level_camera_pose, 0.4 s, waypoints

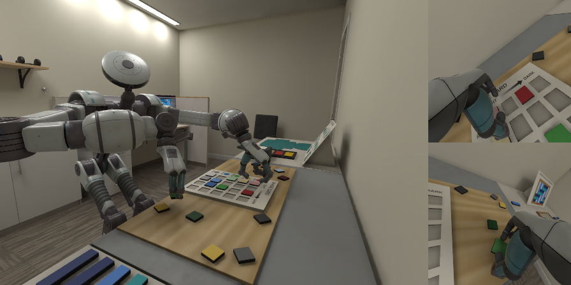R -122 317 662, -1 100 0, 34 0 -94, 19, tips 24 31 133, 25 85 135, 9 55 79. L 175 317 819, -5 100 4, -84 -6 53, 27, tips 24 -25 134, 25 -91 135, 9 -55 92. Base. Camera 368, 1 19 98, 100 -3 0
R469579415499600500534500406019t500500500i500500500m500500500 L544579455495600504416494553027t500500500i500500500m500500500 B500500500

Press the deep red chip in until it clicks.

R497579443500600500569500428004t500506498i501494498 L574579479499600501429498570028t500501500
